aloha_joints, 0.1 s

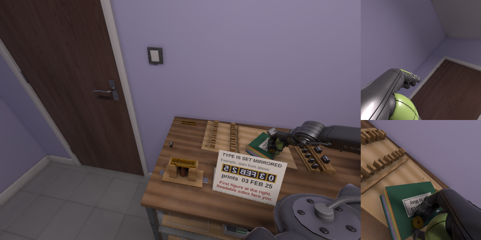R joints 63 120 -93 107 -119 33 -125, 243 -650 72, -1 0 -100, 71 -70 0, 18, tips 14 29 124, 24 64 126, 6 61 124, -10 40 66, -21 39 59. L joints 20 37 58 140 69 -71 78, 340 378 493, 75 -65 13, -57 -73 -38, 96, tips 15 12 123, 21 -106 124, 4 -106 125, -13 -107 122, -28 -104 102. Torso joints 439. Base. Head -33 36. Camera 93 -48 574, 68 -44 -59, -54 -84 0
[0.347, 0.647, 1.011, 2.450, 1.209, -1.233, 1.359, 1.00, 0.015, 0.012, 0.123, 0.021, -0.106, 0.124, 0.004, -0.106, 0.125, -0.013, -0.107, 0.122, -0.028, -0.104, 0.102, 1.098, 2.086, -1.624, 1.870, -2.073, 0.571, -2.186, 0.19, 0.014, 0.029, 0.124, 0.024, 0.064, 0.126, 0.006, 0.061, 0.124, -0.010, 0.040, 0.066, -0.021, 0.039, 0.059, 0.439, 0.000, 0.000, 0.000, -0.575, 0.628]

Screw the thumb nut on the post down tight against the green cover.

[0.345, 0.644, 1.011, 2.451, 1.209, -1.232, 1.356, 1.00, 0.015, 0.012, 0.123, 0.021, -0.106, 0.124, 0.004, -0.106, 0.125, -0.013, -0.107, 0.122, -0.028, -0.104, 0.102, 1.185, 2.034, -1.640, 1.922, -2.248, 0.865, -1.781, 0.00, 0.018, 0.059, 0.112, 0.021, 0.048, 0.120, 0.006, 0.049, 0.118, -0.010, 0.040, 0.064, -0.021, 0.039, 0.056, 0.440, 0.000, 0.000, 0.000, -0.572, 0.627]
